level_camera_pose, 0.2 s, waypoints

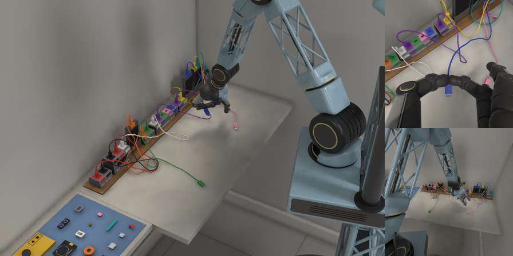R 31 1336 1873, -28 89 36, 91 13 39, 0, tips 0 -11 158, 30 94 176, 0 8 161, -30 95 176. Base. Camera 2290, -1 61 79, 100 2 0
R508834718472589536591513539000t500500500i500500500m500500500r500500500 B500500500

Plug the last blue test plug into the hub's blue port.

R490830728435545561574519564000t500521485m500467473r500501500
